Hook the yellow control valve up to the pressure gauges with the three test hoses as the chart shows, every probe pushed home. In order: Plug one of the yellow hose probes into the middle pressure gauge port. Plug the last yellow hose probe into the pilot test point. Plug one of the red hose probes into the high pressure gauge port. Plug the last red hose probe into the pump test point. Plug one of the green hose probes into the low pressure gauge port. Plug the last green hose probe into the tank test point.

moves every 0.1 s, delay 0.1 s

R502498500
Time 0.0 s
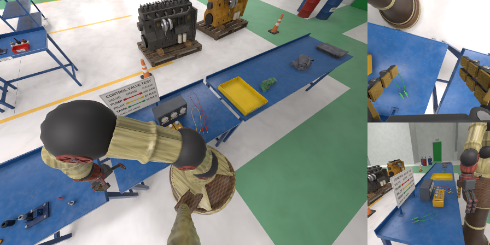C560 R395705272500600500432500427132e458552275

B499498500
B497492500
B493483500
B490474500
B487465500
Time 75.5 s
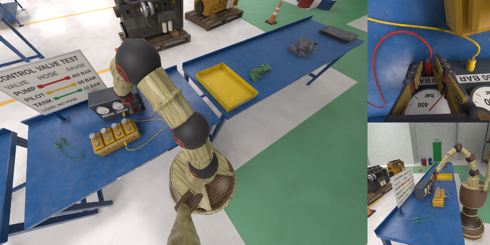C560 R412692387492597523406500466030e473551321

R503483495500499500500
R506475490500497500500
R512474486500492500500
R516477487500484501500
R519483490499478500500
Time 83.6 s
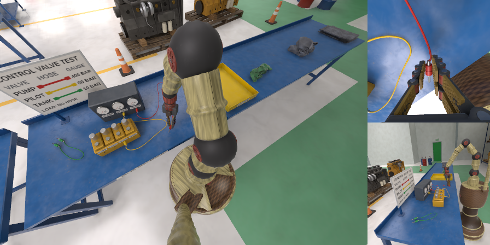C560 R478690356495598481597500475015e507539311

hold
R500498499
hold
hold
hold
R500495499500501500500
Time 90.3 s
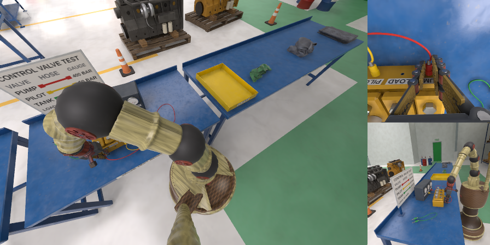C560 R377692305491598515416500446015e457551287

R497500506
R499500503
hold
R500499503
hold
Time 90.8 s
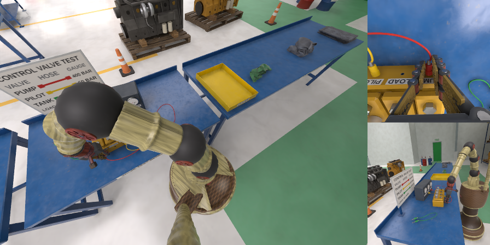C560 R377692303490598515416500446015e458551286

hold
R499499504501501501515
hold
hold
R500499502
hold
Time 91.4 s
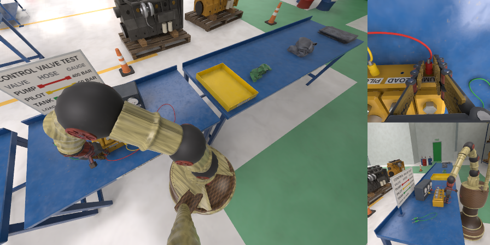C560 R377692304490598516415500447028e458551285

hold
R502496499
R503492498
R504485495
R506476492
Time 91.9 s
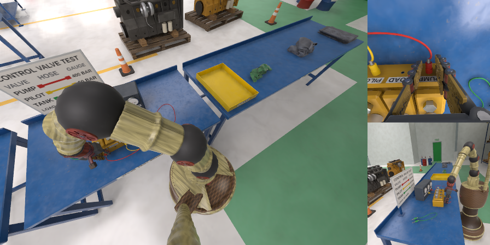C560 R378690302489598516415500447030e461549284

R507469490
R507465490
R506469492
R505477495
R503487498
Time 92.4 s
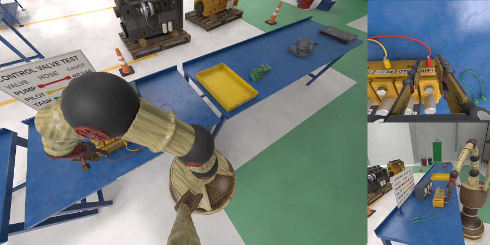C560 R380677298489598516415499447030e469543282

hold
R501498500
hold
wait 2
R502498500
R502498500
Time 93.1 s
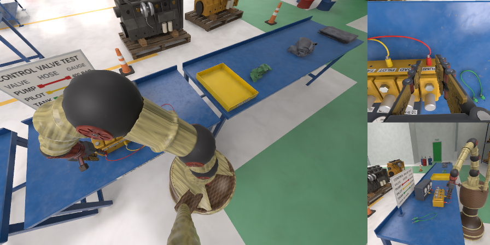C560 R380675298490598516415500447030e470542281

hold
R502498500
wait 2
B501504500
B504515500
B509530500
R498500498 B514543500
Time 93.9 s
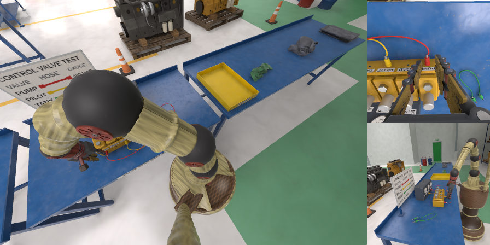C560 R379674297489598516415499447030e468542280

B517551500
B518553500
B516548500
B512538500
B507522500
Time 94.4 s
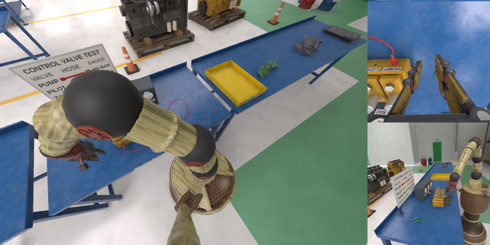C560 R381675298490598516415500447030e474542283

hold
hold
hold
hold
hold
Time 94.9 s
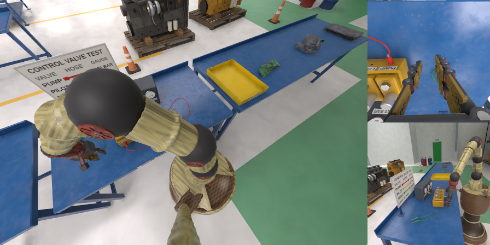C560 R380674298489598516415499447030e470542281

R498496501
R497492505500498500500
R488492513500496501500
R478497521500493501500
R466501528501490501500
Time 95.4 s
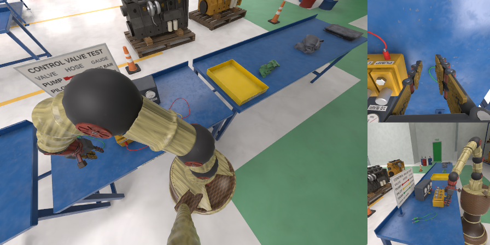C560 R375673303488598516418499442030e468543284

R460503533501488501500
R457503535501488501500
R458503536501488501500
R458503535502487502500
R458503535502487502500
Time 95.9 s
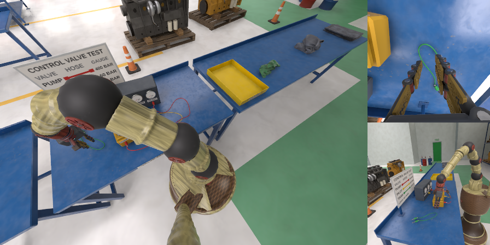C560 R354675321485598514433500426030e453554292

R457503535501487502500
R457503536501487503500
R457504536501488503500
R458504535501488503500
R458505534501488502500
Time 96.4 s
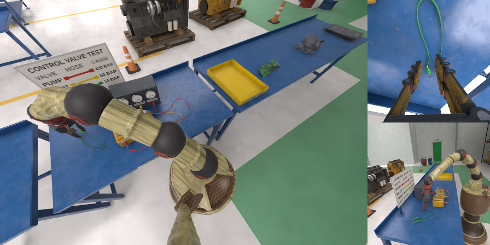C560 R334678337481597512449500414030e442566301

R461505532501488502500
R470507525501491502500
R480509517501494503500
R491510509501496502500
R497510504
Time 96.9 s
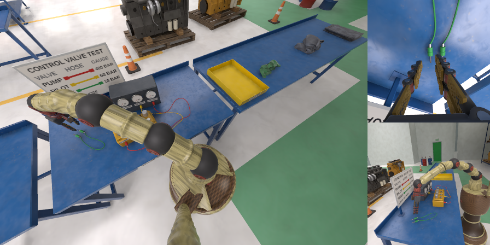C560 R318683350477597509464500407030e430587310

R499507501
R500505500
hold
hold
hold
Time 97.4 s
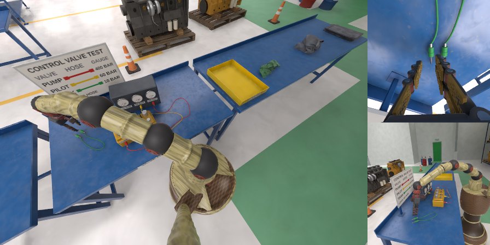C560 R317686351477597509464500407030e429589311

hold
R502498500
R503500499
R504503498
R506508495500500501500
R507515493500501501500
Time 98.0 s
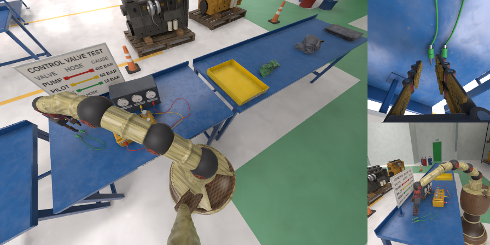C560 R318688350476597509464500407030e429588310

R508521493
R506522495501501501500
R505520497
R503515499
R502510500
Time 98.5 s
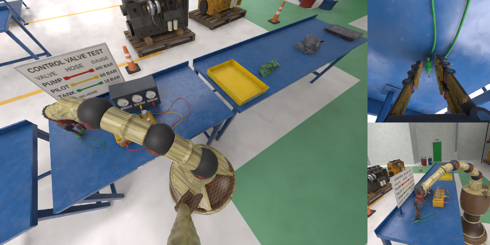C560 R320699348475596510463501407030e429589309

R502507500
R502504500
hold
hold
R503504500500500500470
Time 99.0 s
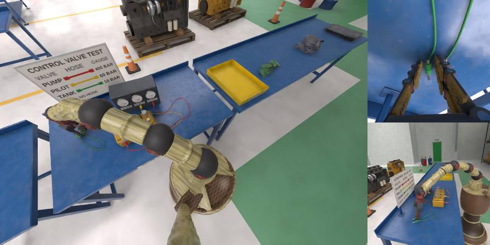C560 R319700348475596510463500407030e428591310

hold
hold
hold
hold
hold
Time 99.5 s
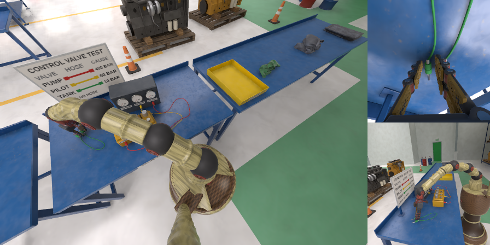C560 R319700348475596509463499407028e428591310

hold
hold
hold
hold
R503503501
